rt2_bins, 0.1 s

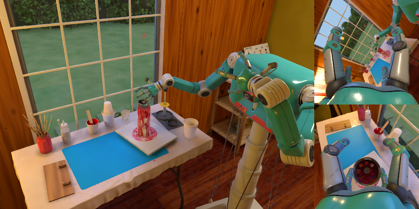R 583 -485 324, 82 -16 -55, -52 -61 -59, 102, tips 0 -56 124, 55 0 125, 0 59 124, -59 0 124. L 431 201 756, -13 -99 -11, -98 14 -14, 126, tips 0 73 123, 73 0 123, 0 -73 123, -73 0 123. Base. Camera 1008 892 1101, -32 -81 -50, -94 35 3

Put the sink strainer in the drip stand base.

0 128 128 128 128 128 128 88 128 128 128 128 128 128 128 128 128 128 128 128 128 128 128 128 128 128 0 128 128 128 128 128 128 128 128 128 128 128 128 128 128 128
